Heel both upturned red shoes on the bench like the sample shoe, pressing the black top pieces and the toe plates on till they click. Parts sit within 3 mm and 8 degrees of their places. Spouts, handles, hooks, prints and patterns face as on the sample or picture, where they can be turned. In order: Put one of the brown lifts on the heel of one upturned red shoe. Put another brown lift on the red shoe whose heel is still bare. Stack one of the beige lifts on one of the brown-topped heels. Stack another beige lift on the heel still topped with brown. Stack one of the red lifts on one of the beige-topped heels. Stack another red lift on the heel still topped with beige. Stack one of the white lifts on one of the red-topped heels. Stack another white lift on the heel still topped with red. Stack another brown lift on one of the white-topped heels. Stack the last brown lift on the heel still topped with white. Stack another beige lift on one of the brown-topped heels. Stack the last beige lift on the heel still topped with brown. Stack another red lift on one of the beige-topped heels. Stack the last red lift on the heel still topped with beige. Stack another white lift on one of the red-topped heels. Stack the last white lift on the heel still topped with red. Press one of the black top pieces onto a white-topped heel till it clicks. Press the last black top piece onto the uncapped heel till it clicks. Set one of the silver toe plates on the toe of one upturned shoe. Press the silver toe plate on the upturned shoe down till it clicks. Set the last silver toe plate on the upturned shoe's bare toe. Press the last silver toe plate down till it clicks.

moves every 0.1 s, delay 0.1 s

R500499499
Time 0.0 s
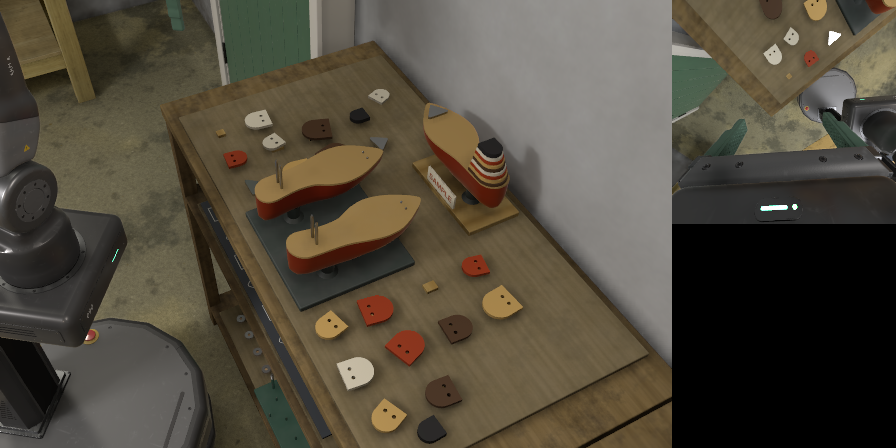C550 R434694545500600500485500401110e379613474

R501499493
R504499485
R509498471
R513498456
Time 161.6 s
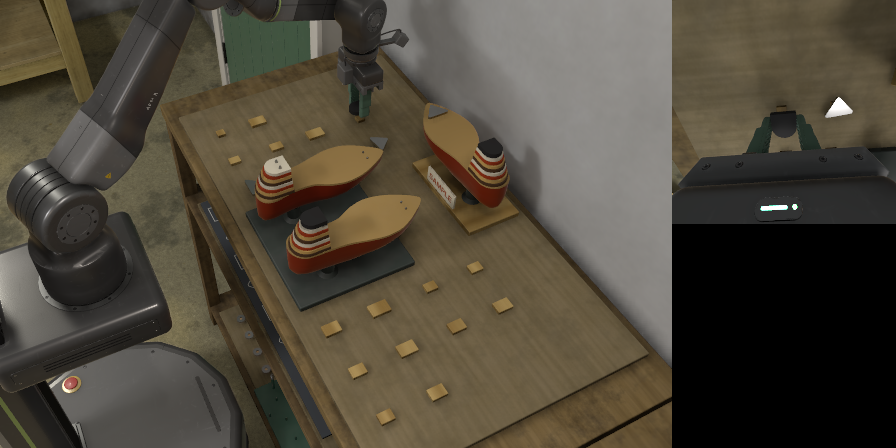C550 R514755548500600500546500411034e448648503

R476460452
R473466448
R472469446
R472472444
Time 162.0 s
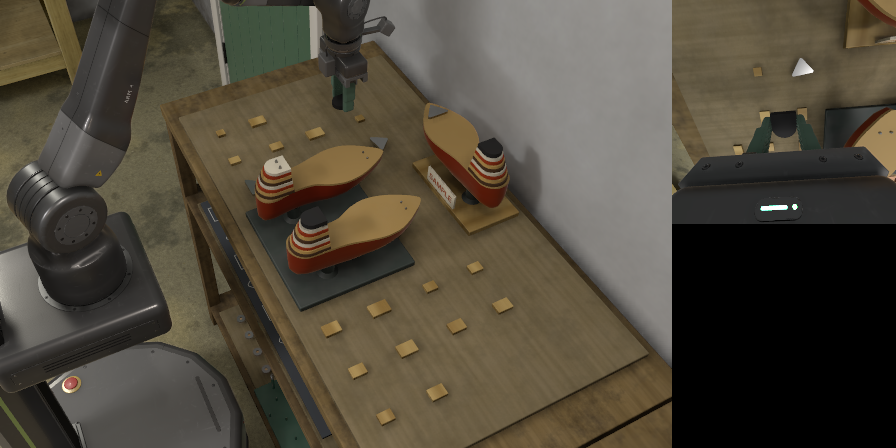C550 R504737529501600500546500411034e436630487

R471473443
R471474443
R471476443
R471480443
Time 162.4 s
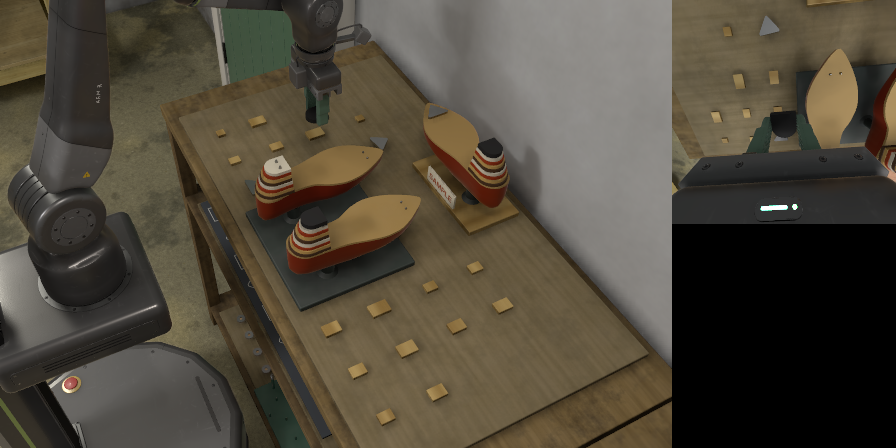C550 R492725505501600500546500411034e422618469

R471484443
R474493450
R479502460
R488510476
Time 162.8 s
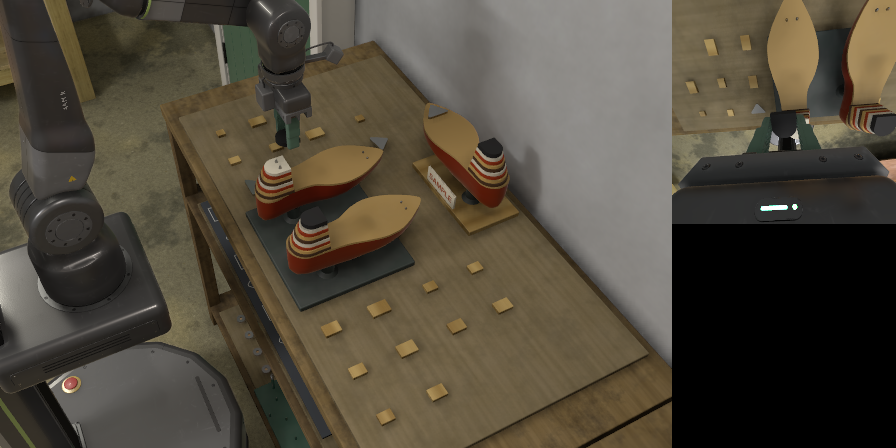C550 R481719482501600501546500411034e406612454

R496514490
R499510498
hold
hold
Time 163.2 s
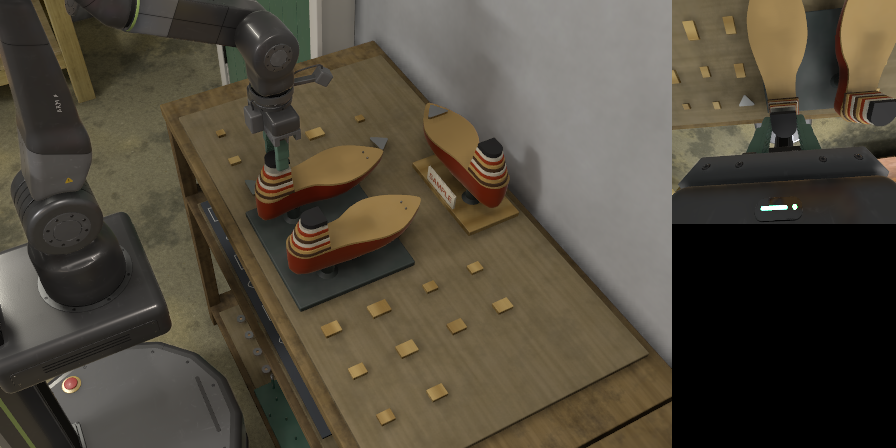C550 R478723476500600500546500411034e405612453

hold
R500501500
R500502500
R500503499
R500504499
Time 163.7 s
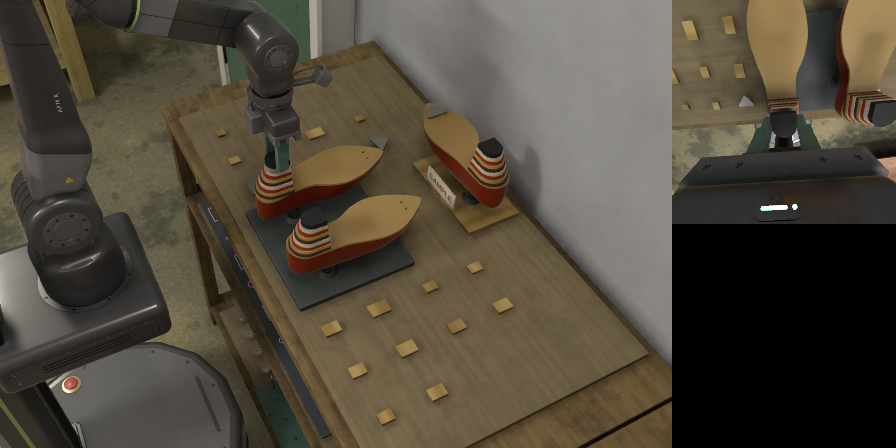C550 R478724476500600500546500411034e405612453

R499505500
R499506500
R499506500
R499507500
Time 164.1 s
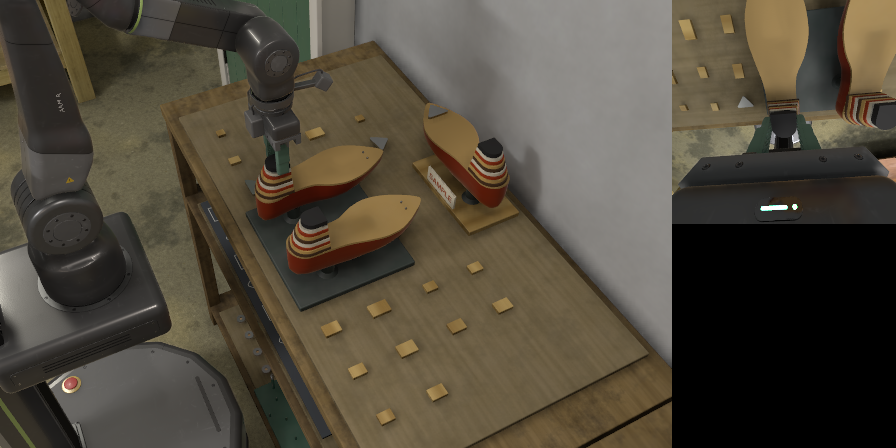C550 R478726476500600500546500411034e406612453

R500500500
hold
R499500500
hold
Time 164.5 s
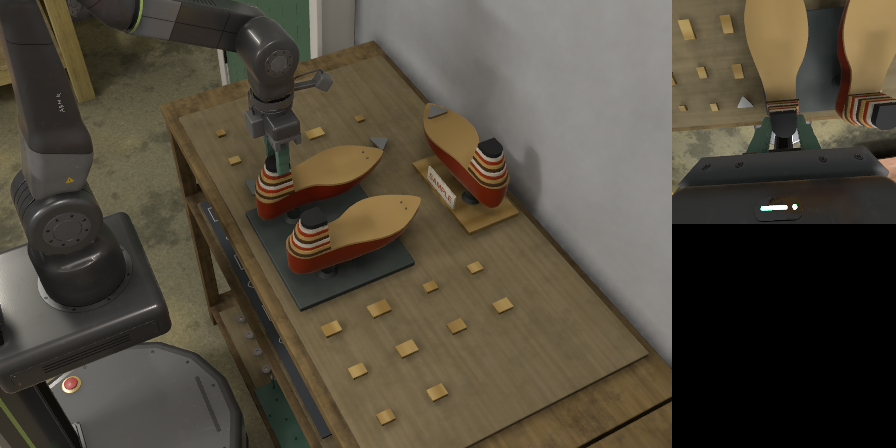C550 R478726476500600500546500411034e406612453

hold
hold
R499500500500500500511
hold
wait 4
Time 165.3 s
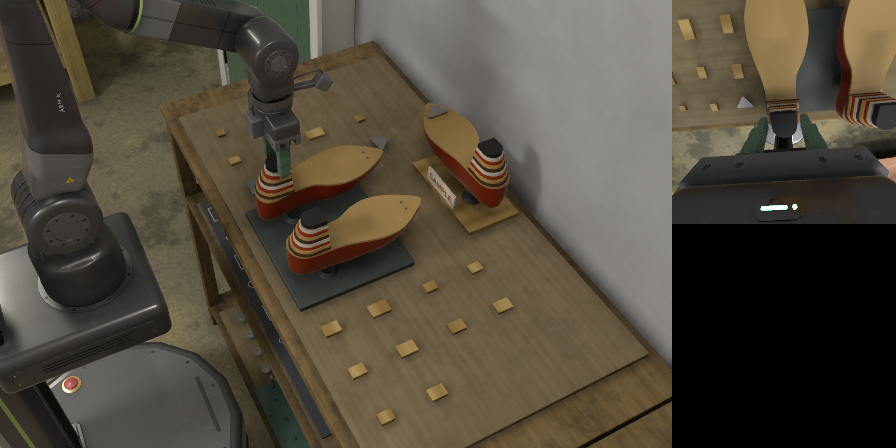C550 R478726476500600500546499411045e406612453

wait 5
R500500499
hold
hold
hold
R499493500
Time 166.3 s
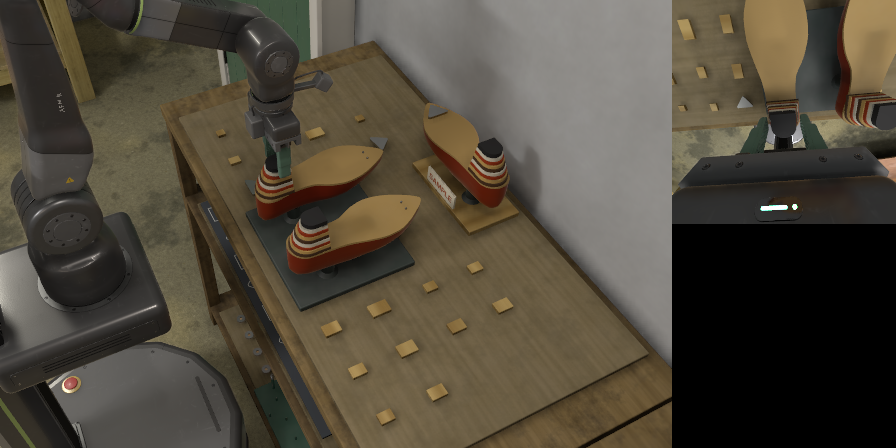C550 R478726475500600500546500411045e406612453

R499485501500501500500
R498482503500506500500
R496484505500511500500
R495488507500515500500
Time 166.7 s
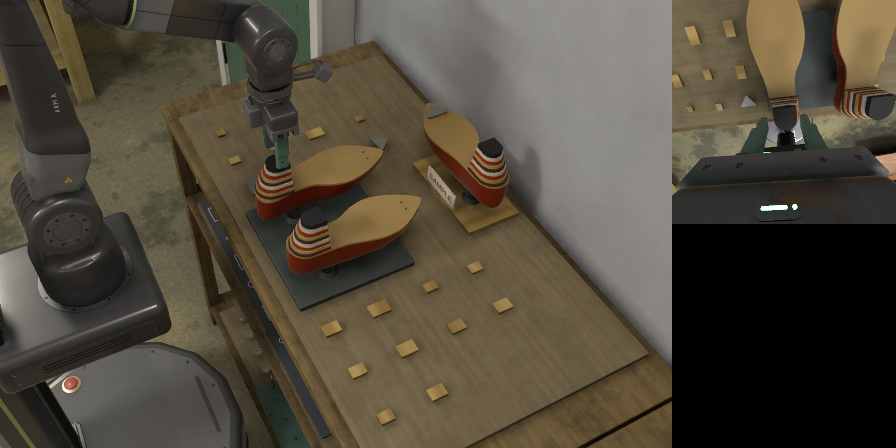C550 R477720476500600500540499408045e403612452

R494493509500517500500
R494497510501518500500
R494498510501519500500
R494499509500519500500
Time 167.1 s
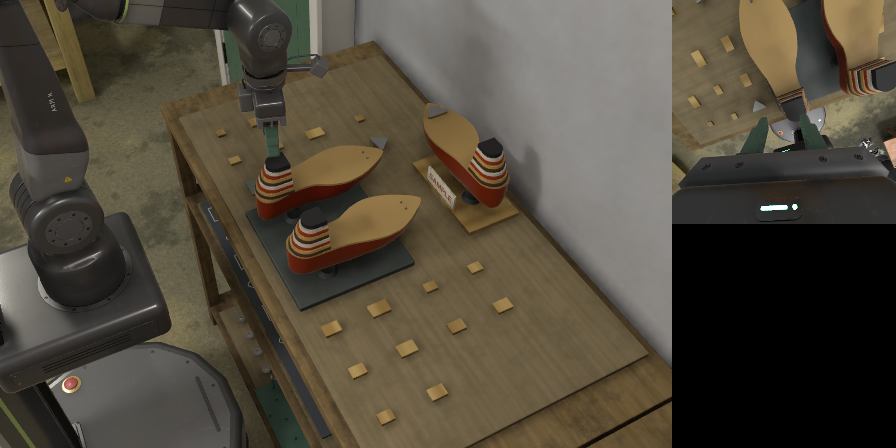C550 R475717480500600500516500401045e401612451

R494500509500519500500
R493501509500519500500
R493501510500518500500
R494502510500518500500
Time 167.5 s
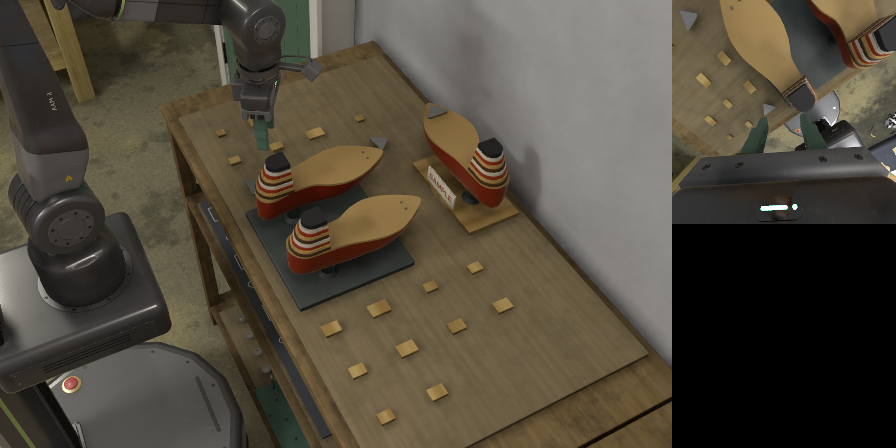C550 R472717484500600500487500401045e400612451

R494504509501519500500
R494506509501519500500
R494507509500518500500
R494509510500518500500
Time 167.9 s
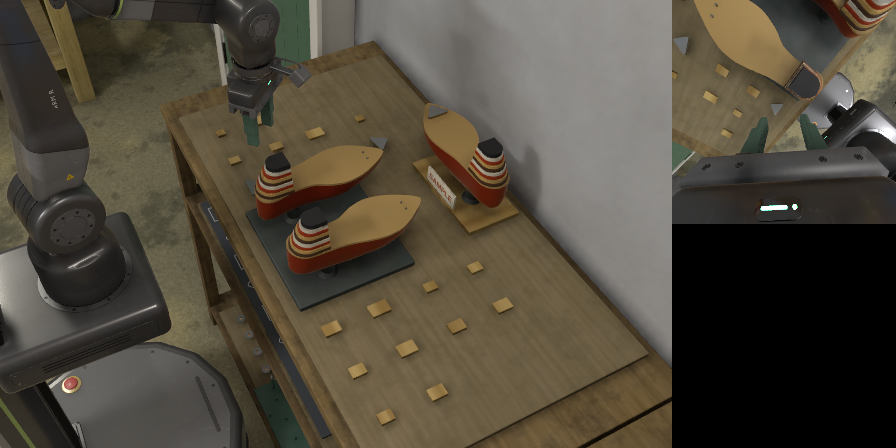C550 R470720488500600500460500408045e400612452

R494512509500519500500
R494516509500519500500
R494519509501518500500
R494521510501518500500
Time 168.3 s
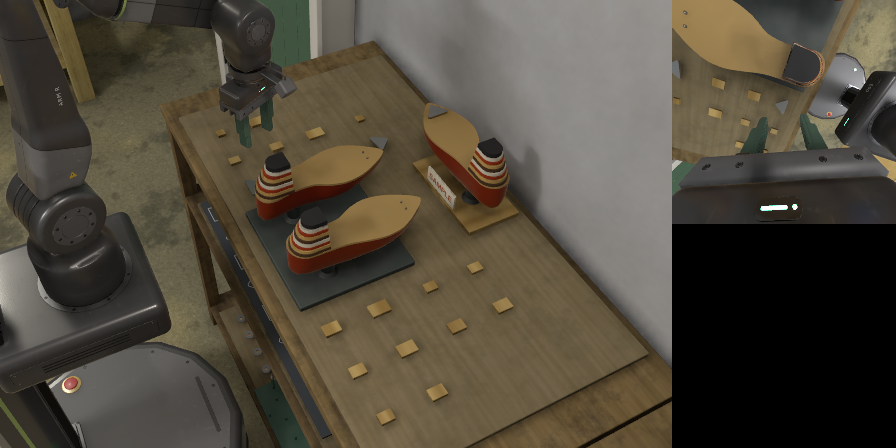C550 R467726493500600499436500423045e402612455

R494524509500519500500
R494531509500518500500
R494538509500517500500
R496543507500514500500
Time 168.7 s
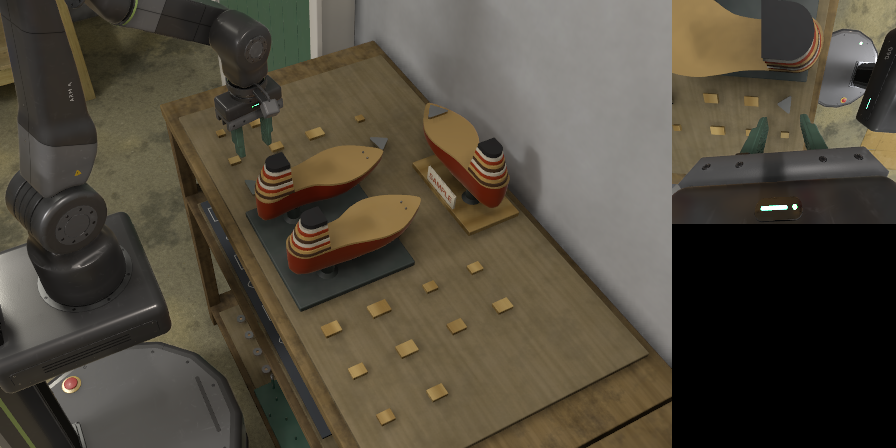C550 R465738497500600500418500443045e407613461

R497546505501510500500
R498539502501505500500
R499527500
R499513499
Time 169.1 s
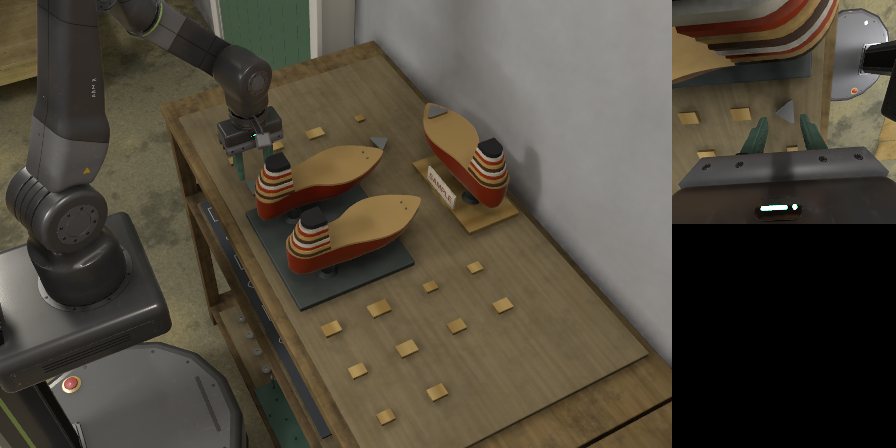C550 R464755499500600500411500454045e418619474

R499504499
hold
hold
hold
R500502499500501500500
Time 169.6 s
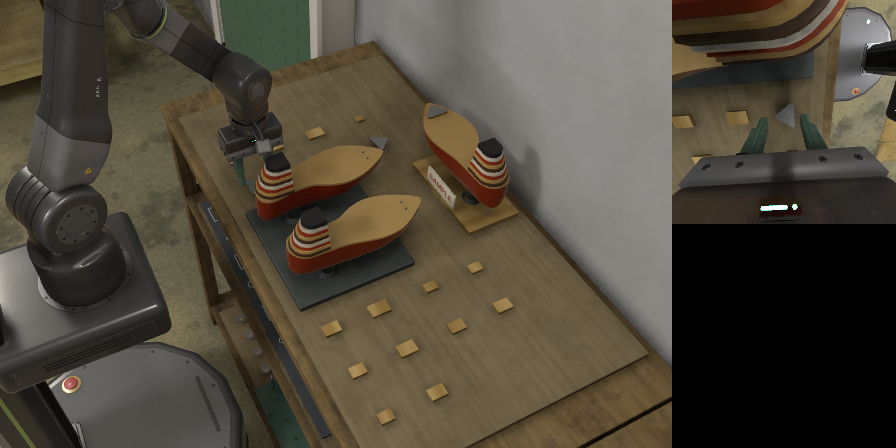C550 R464758499500600500411500454045e421620477

R499510499
R499515499
R500513500
R500508500500500500474
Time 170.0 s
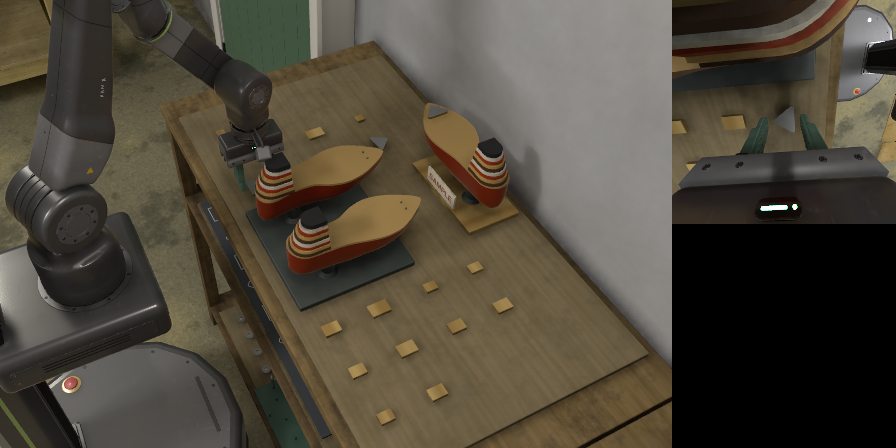C550 R463762499500600500411500454045e423622479

hold
hold
hold
hold
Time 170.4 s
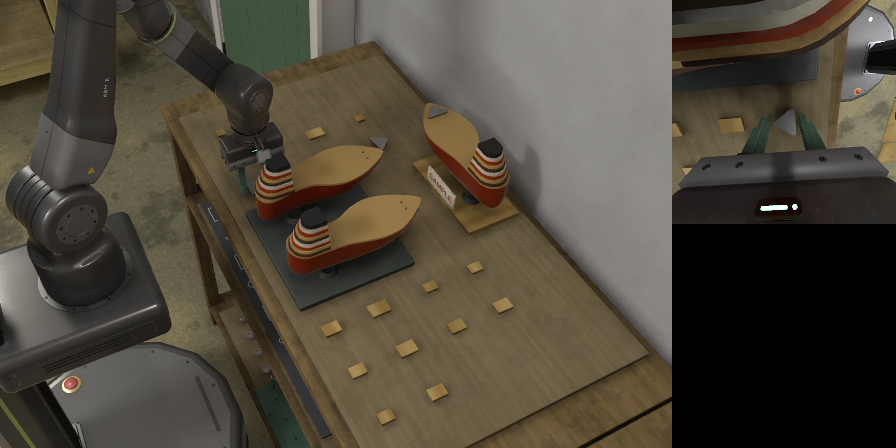C550 R463764499500600500411500454032e425623481

hold
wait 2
R500491499
R500480499
R502465499
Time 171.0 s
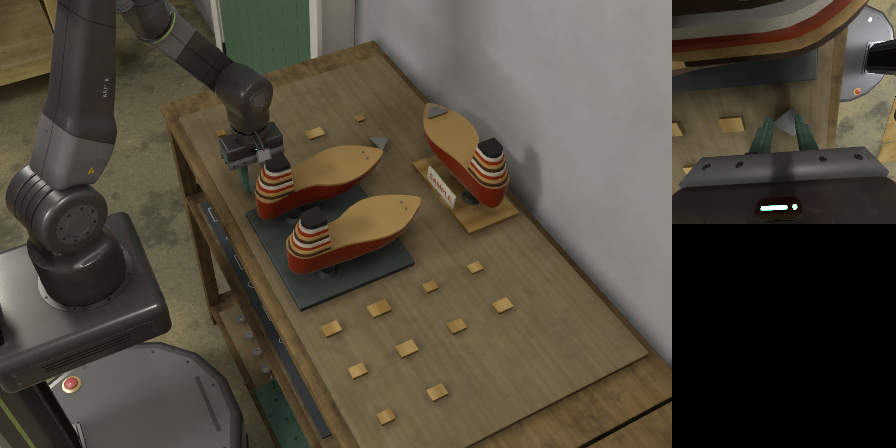C550 R464762499500600500411500454030e424622480

R507453499
R517448498
R528451498
R541461497
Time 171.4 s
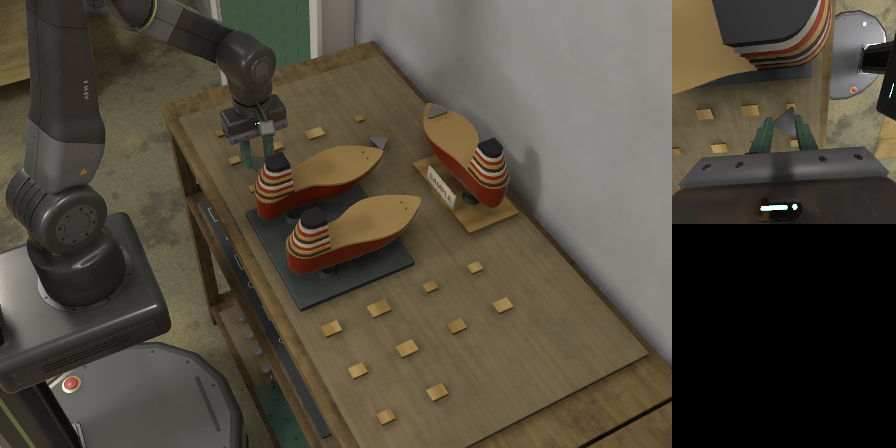C550 R467744499500600500411500454030e414616468

R550472497
R556484497
R559493496
R559499496
